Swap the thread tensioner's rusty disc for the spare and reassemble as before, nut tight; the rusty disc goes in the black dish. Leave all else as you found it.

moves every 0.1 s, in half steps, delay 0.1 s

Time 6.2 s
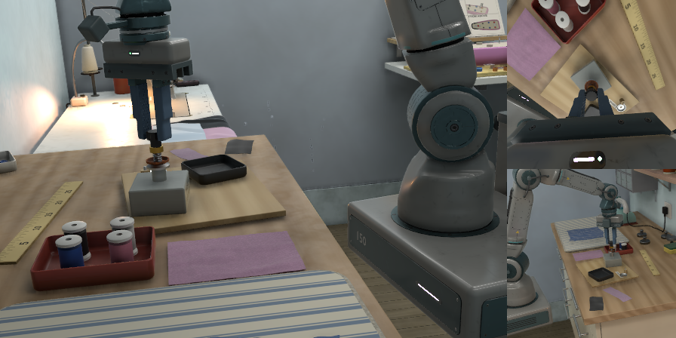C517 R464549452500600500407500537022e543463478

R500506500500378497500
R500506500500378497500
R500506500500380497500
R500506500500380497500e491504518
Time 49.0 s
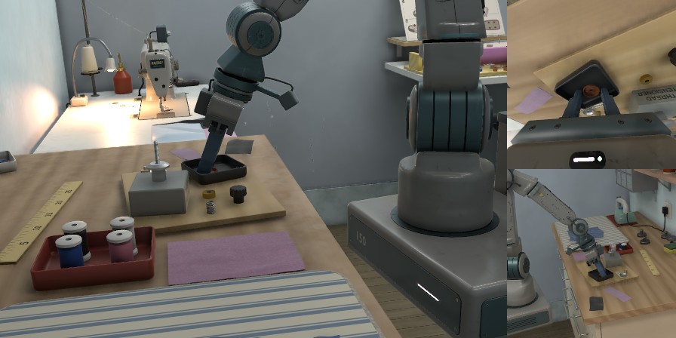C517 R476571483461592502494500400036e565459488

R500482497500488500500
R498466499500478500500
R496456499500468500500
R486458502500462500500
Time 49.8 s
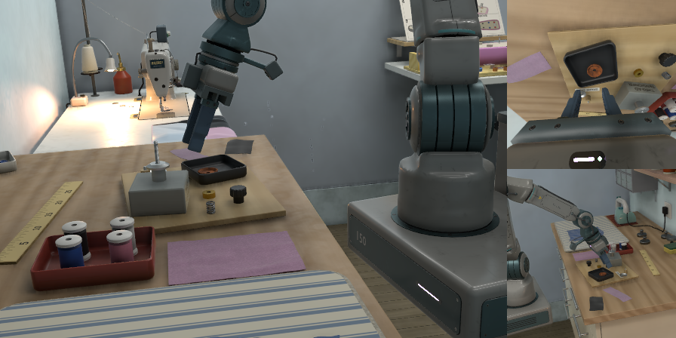C517 R471561484463592488531500405039e568465512

R450504514500462500500
R453512514500462500500
R459520513500466500503
R470520509499474502500
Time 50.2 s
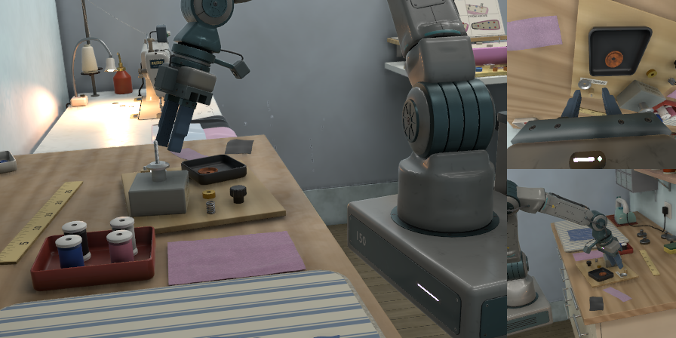C517 R461563487468592478555500417040e557473527

R481516505499482502500
R493508502500490500500
hold
hold
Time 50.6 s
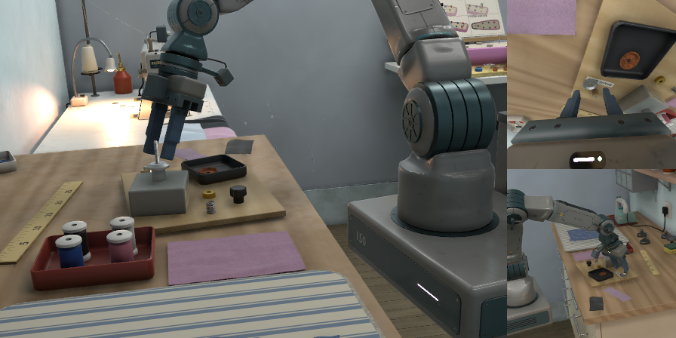C517 R457566489470592474564500423042e551480535

hold
hold
R497504498
R492512497
R488522496
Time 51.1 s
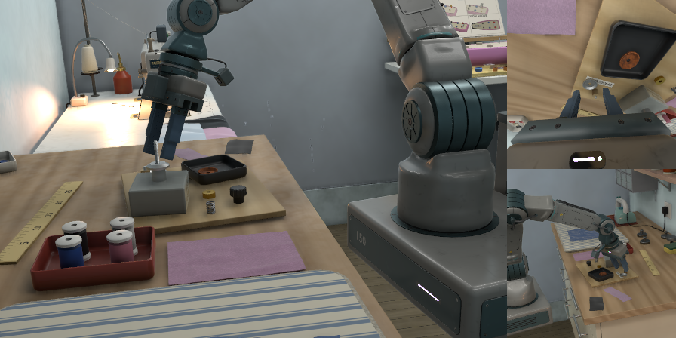C517 R457566488470592475564500423042e551480535

R488530496500502500500
R494526495
R498518496
R500508500
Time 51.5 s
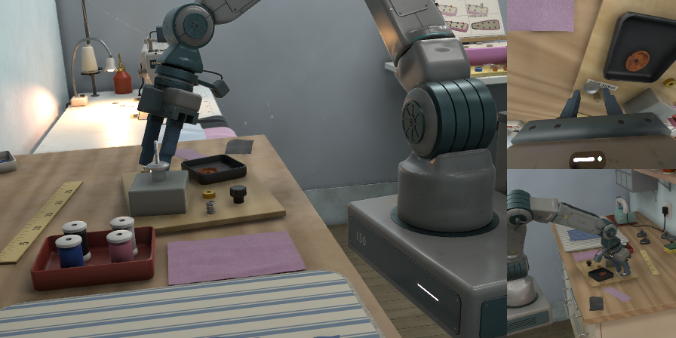C517 R455571487470592475564500423042e547481534

R500504500
R500502500
R500502500500500500486
R500500500
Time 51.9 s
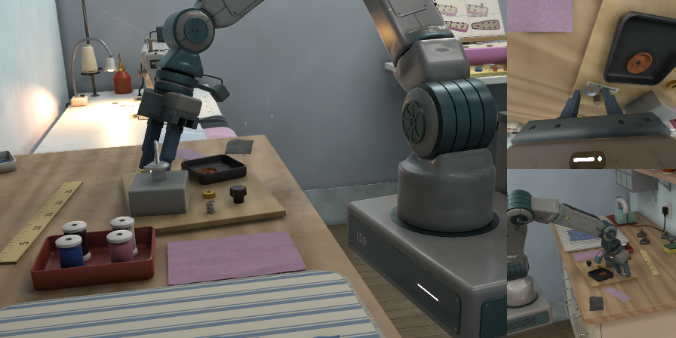C517 R455572487470592475564500423042e546481534

hold
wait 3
R500490500
R500478500
R499458502502504501500
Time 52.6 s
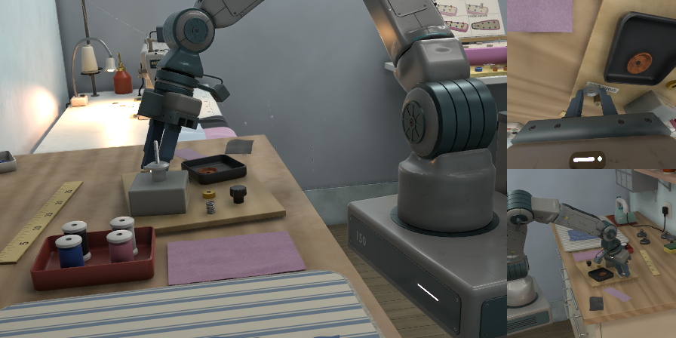C517 R455572487470592475564500423031e546481534

R499440502500510500500
R500418500500516500500
R501408496500520500500e539466464
R504410475500526500500e538458446
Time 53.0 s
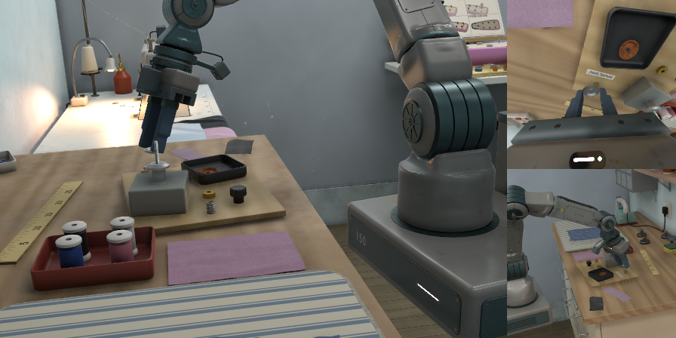C517 R455560488468592477559500419031e551477530

R510424449500528500500e532454428
R517452421500528500500
R521480407500524500500
R520498401500522500500
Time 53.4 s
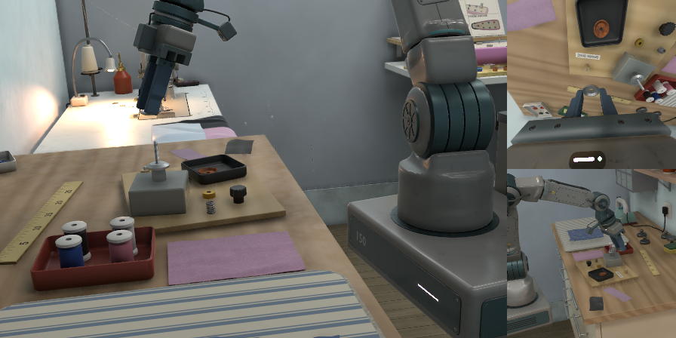C517 R457545478464592483543500410031e558468517

R520502404500522500500
R520502414500520500500
R516500428500516500500
R510500452500510500500
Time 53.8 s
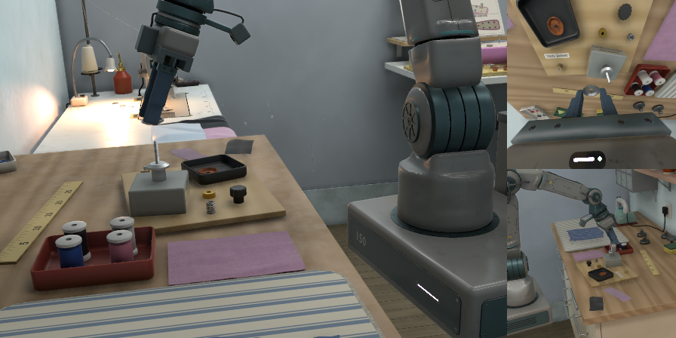C517 R461545459462592489528500404031e559461497

R505500471500506500500
R503500487
hold
hold
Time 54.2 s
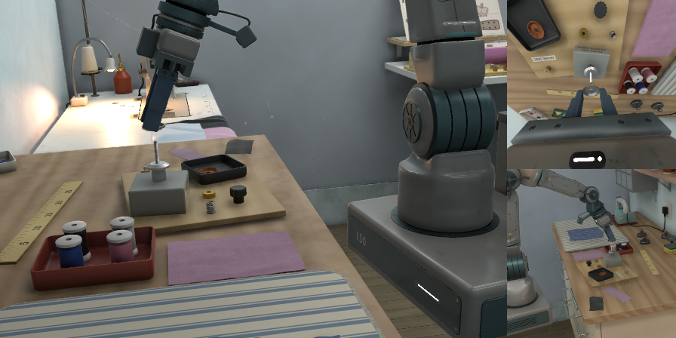C517 R462545452462592491523500403031e560460490

hold
hold
R500508500
R502514501
R500518500
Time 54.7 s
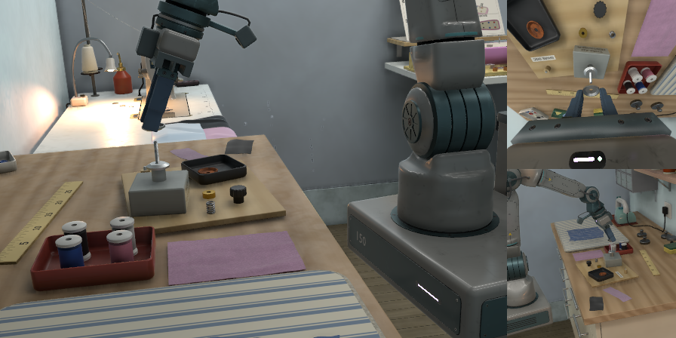C517 R462545452462592491523500403031e560460489

R499518502
R500516500
R500512500
R500508500
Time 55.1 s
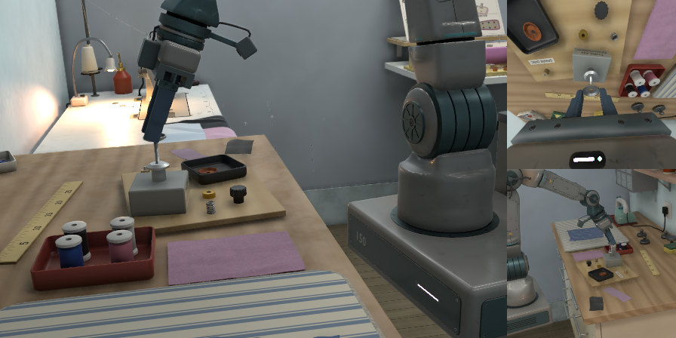C517 R462549452462592491523500403031e559460488

hold
R500500500
hold
hold
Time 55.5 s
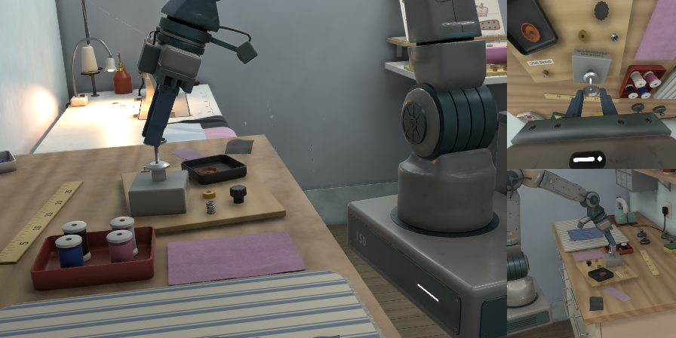C517 R462550452462592491523500403031e559460487

R500506500
R500514500
R500526500
R500532500
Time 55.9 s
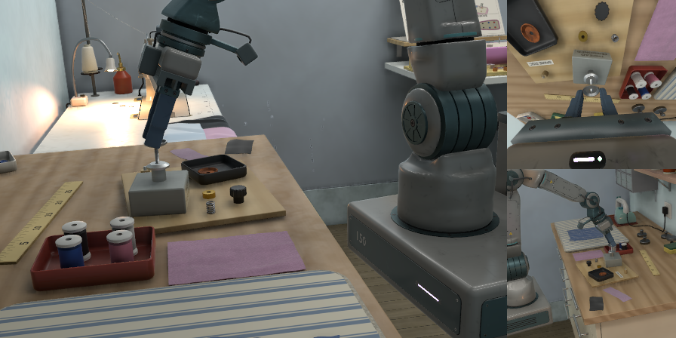C517 R462551452462592491523500403031e558460487

R500528500
R500520500
hold
hold
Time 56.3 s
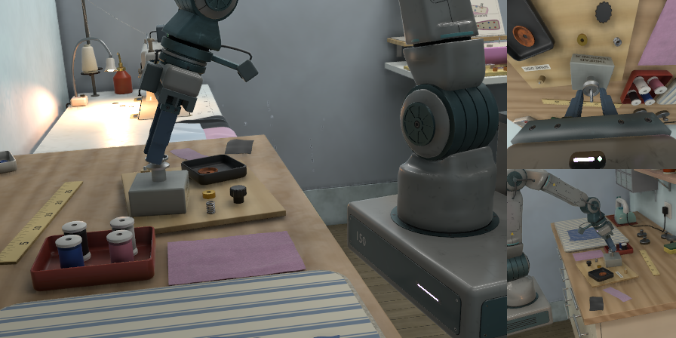C517 R462557452462592491523500403031e555461488

R500500500
hold
hold
R500500500500500500511
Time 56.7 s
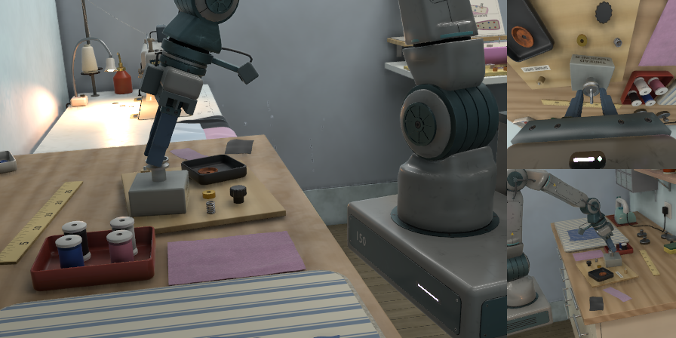C517 R462557452462592491523500403031e555461488

hold
hold
hold
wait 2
R509494502
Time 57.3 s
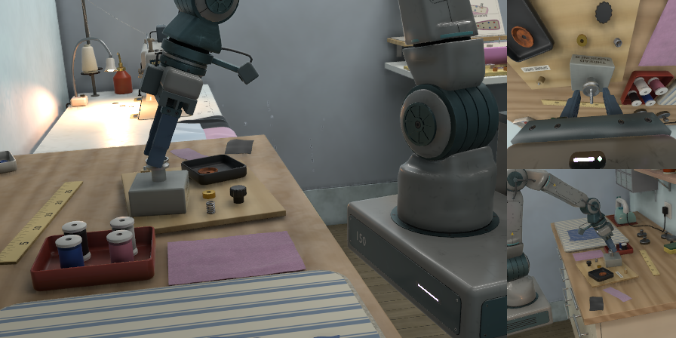C517 R462557452462592491523500403042e555461488

R517490504500500500497
R527488501500498500500e534494489
R532490498e527498514
R532490498
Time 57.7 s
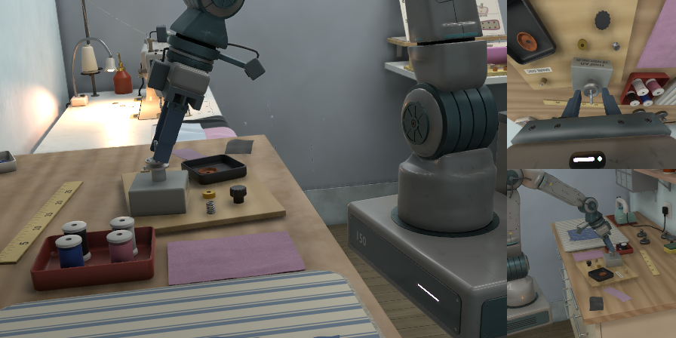C517 R465556452462592491524500403039e559460486

R536490493498498499492
R555498472500496497500
R571512456501494498493
R564536459501494498500
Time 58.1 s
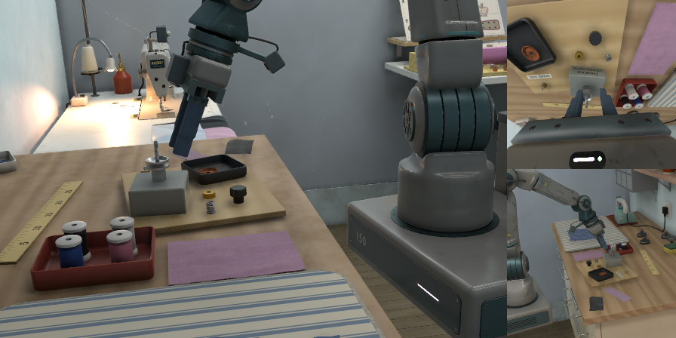C517 R473554449463592490525500403031e564460494

R542552472
R521548486
R511532493500498500500
R504516498
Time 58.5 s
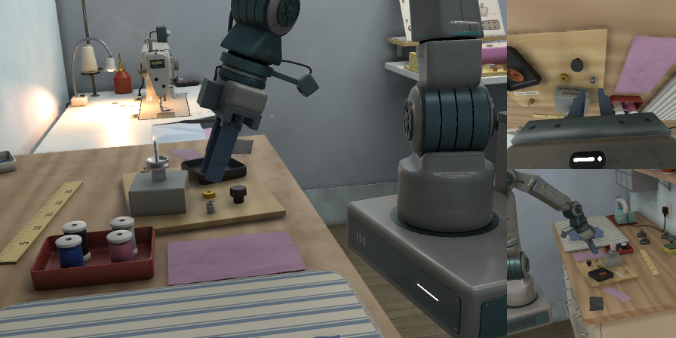C517 R483562443463592490528500404024e564460491

hold
hold
hold
R496504499
R492512497500500497500
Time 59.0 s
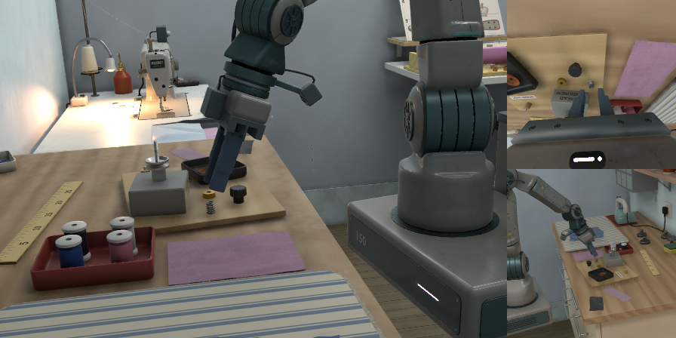C517 R483564443463592489529500404024e564459489

R489524494
R488530496
R491526498
R496518499
